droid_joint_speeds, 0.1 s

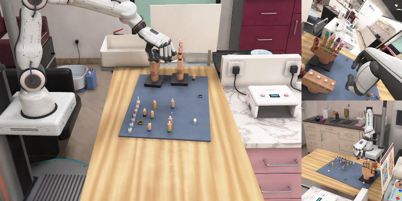R joints -26 6 106 -55 48 54, 640 186 163, 9 -4 -100, 96 -25 10, 12, tips 25 43 155, 25 90 157, 9 62 105, -14 57 94, -30 55 84. Torso joints 411. Base. Camera 714 -1308 823, -8 86 -50, 100 8 -2

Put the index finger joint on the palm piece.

[0.53, -0.10, 0.21, 0.39, -0.52, -0.43, 0.91, 0.000, 0.000, 0.000, 0.000, 0.000, 0.000, 0.000, 0.000, 0.000, 0.000, 0.000, 0.000, 0.000, 0.000, 0.000, 0.000, 0.000, 0.000, 0.00]
